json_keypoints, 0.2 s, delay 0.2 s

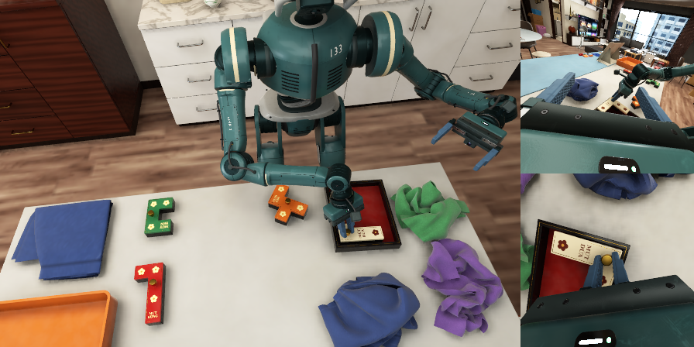R 473 64 833, 34 16 -93, 42 -91 0, 18. L 398 332 1079, 56 -83 -7, -83 -56 -2, 110. Base. Camera 905 -179 1785, -58 0 -81, 9 99 -6
{"right": {"points": [432.7, 44.9, 944.5, 465.1, 81.6, 833.3, 481.2, 47.3, 833.1]}, "left": {"points": [331.6, 431.1, 1087.1, 344.5, 295.6, 1077.7, 452.4, 368.1, 1079.8]}, "base": [0.0, 0.0, 0.000]}

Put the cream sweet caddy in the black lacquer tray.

{"right": {"points": [433.6, 43.5, 936.0, 467.9, 76.1, 824.9, 480.1, 50.1, 824.7]}, "left": {"points": [331.5, 431.1, 1087.1, 344.4, 295.6, 1077.7, 452.3, 368.1, 1079.8]}, "base": [-0.1, 0.1, 0.000]}
